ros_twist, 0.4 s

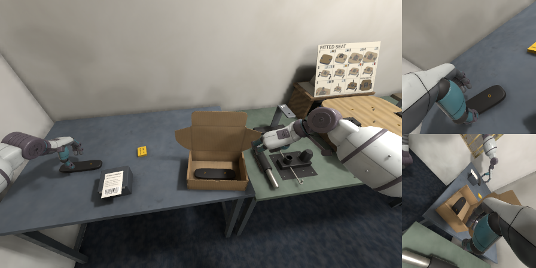R 657 -228 174, 37 4 -93, -13 99 -1, 35, tips 21 30 153, 30 85 154, 6 85 154. L 614 660 73, -1 1 -100, -97 -23 0, 62, tips 22 -17 154, 33 -99 155, 9 -99 155. Base. Head 5 44. Camera 147 6 741, 72 6 -69, 9 -100 0

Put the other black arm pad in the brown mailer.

right_twist: {linear: {x: 0.000, y: 0.000, z: 0.000}, angular: {x: 0.00, y: 0.00, z: 0.00}}
right_gripper: {position: 0.035}
right_thumb: {thumb_x: 0.000, thumb_y: 0.000, thumb_z: 0.000}
right_index: {index_x: 0.000, index_y: 0.000, index_z: 0.000}
right_middle: {middle_x: 0.000, middle_y: 0.000, middle_z: 0.000}
left_twist: {linear: {x: 0.011, y: 0.002, z: -0.113}, angular: {x: 0.00, y: 0.00, z: 0.00}}
left_gripper: {position: 0.068}
left_thumb: {thumb_x: 0.000, thumb_y: 0.003, thumb_z: 0.000}
left_index: {index_x: 0.000, index_y: 0.000, index_z: 0.000}
left_middle: {middle_x: 0.000, middle_y: 0.000, middle_z: 0.000}
cmd_vel: {linear: {x: 0.000, y: 0.000}, angular: {z: 0.000}}
head: {pan: 0.00, tilt: 0.00}
